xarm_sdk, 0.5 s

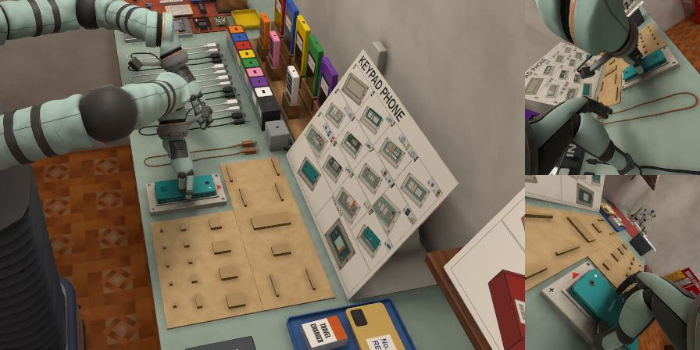R 540 -152 21, -2 -1 -100, 0 -100 1, 31, tips 13 10 92, 13 69 92, 5 38 53. L 583 37 70, 0 0 -100, -57 82 0, 81, tips 13 10 103, 18 -89 104, 3 -90 105. Base. Camera 431 -1106 922, 21 71 -67, 97 -25 4
right.set_servo_cartesian([539.9, -151.5, 20.7, 179.3, 1.0, -0.1])
right.set_gripper_position(328)
right.move_thumb(13.0, 9.7, 91.6)
right.move_index(12.6, 69.2, 92.3)
right.move_middle(5.5, 37.6, 53.0)
left.set_servo_cartesian([582.5, 37.1, 70.2, -180.0, 0.0, -145.3])
left.set_gripper_position(850)
left.move_thumb(12.7, 10.3, 103.3)
left.move_index(17.8, -89.0, 104.3)
left.move_middle(3.5, -89.5, 105.2)
base.move(0.0, 0.0, 0.0)

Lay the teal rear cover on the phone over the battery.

right.set_servo_cartesian([539.9, -151.6, 20.8, 179.3, 1.0, -0.1])
right.set_gripper_position(360)
right.move_thumb(13.9, 7.0, 93.9)
right.move_index(12.8, 71.8, 95.5)
right.move_middle(5.5, 37.6, 52.9)
left.set_servo_cartesian([582.4, 37.2, 70.3, -179.9, 0.0, -145.3])
